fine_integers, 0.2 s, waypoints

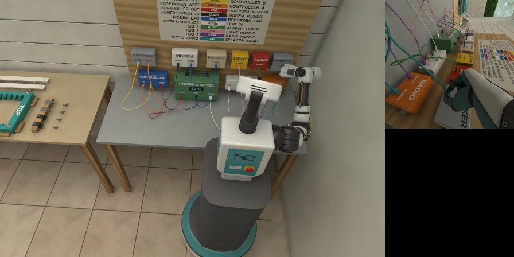R 628 -278 1102, 78 1 -63, 0 100 1, 0, tips 15 36 124, 16 57 126, 7 45 63, -10 43 56, -22 42 51. Base. Camera -648 164 2168, 60 5 -80, 9 -100 1
62777,-27778,110248,-3,22460,71,8,1525,3583,12415,1618,5708,12566,666,4473,6263,-984,4300,5573,-2229,4154,5054,0,0,0

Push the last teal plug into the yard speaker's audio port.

62650,-27871,110282,42,22451,44,0,1645,4545,12172,1711,4991,12356,657,4481,6281,-1007,4277,5609,-2202,4157,5056,9,2,5
